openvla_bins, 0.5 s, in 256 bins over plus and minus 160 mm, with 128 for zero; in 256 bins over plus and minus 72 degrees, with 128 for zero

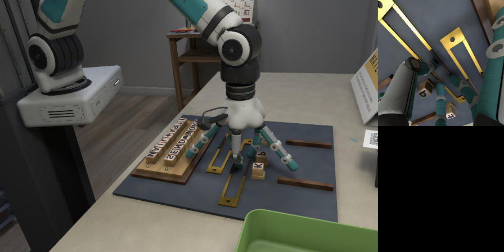R 121 70 688, 9 89 45, 35 -45 82, 33, tips 0 -24 147, 113 -36 129, 15 20 147, -15 20 147, -113 -36 130. Base. Camera 408, -10 -89 -45

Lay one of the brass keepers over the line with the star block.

124 134 118 128 128 128 54 128 128 128 128 128 128 128 128 128 128 128 128 128 128 128 128 128 128
